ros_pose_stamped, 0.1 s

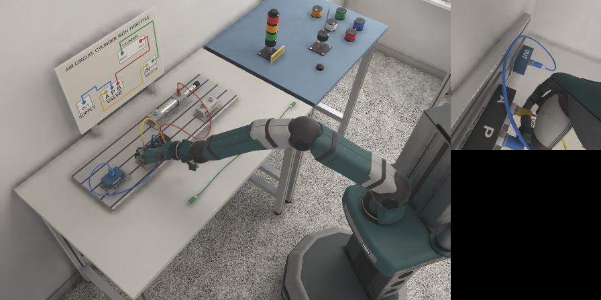R 749 -443 930, 34 -86 -38, 94 31 13, 0, tips 14 36 106, 18 57 109, 6 45 63. Base. Camera 748 518 2095, -18 -59 -79, -96 29 0
pose: {position: {x: 0.7488, y: -0.4430, z: 0.9302}, orientation: {x: 0.515, y: 0.653, z: -0.281, w: 0.479}}
gripper: {position: 0.0003}
thumb: {thumb_x: 0.0136, thumb_y: 0.0357, thumb_z: 0.1058}
index: {index_x: 0.0185, index_y: 0.0574, index_z: 0.1089}
middle: {middle_x: 0.0065, middle_y: 0.0445, middle_z: 0.0630}
base: {forward: 0.0000, left: 0.0000, turn_left: 0.000}

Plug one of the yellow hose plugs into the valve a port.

pose: {position: {x: 0.7489, y: -0.4430, z: 0.9312}, orientation: {x: 0.515, y: 0.651, z: -0.281, w: 0.481}}
gripper: {position: 0.0000}
thumb: {thumb_x: 0.0186, thumb_y: 0.0387, thumb_z: 0.1048}
index: {index_x: 0.0195, index_y: 0.0544, index_z: 0.1049}
middle: {middle_x: 0.0065, middle_y: 0.0435, middle_z: 0.0700}
base: {forward: -0.0001, left: 0.0000, turn_left: 0.000}
